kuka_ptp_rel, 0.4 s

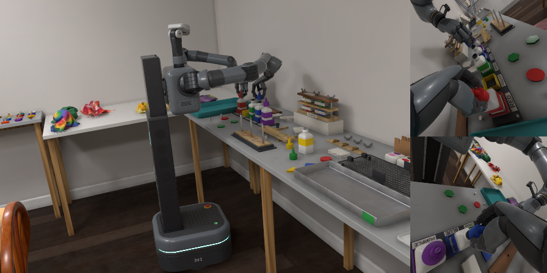R joints 89 32 -70 74 128 -84 -76, 533 55 162, 0 0 -100, -71 70 0, 28, tips 17 24 123, 25 68 124, 6 68 125, -14 43 56. L joints 85 103 -91 114 134 -53 -57, 492 318 134, 1 0 -100, -35 94 0, 28, tips 17 -24 123, 26 -70 125, 6 -68 124, -13 -40 61. Torso joints 586. Base. Camera -246 -2224 669, 17 94 -29, 97 -21 -10

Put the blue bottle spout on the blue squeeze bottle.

R: PTP_REL {A1 -1.36, A2 0.26, A3 -0.51, A4 1.19, A5 -0.88, A6 1.22, A7 -0.32}
R: GRIP(12.7)
L: PTP_REL {A1 0.14, A2 -16.51, A3 2.38, A4 -18.21, A5 4.62, A6 -30.71, A7 -39.39}
L: GRIP(13.1)
L: SET_ring({ring_x -0.1, ring_y 0.0, ring_z -3.1})
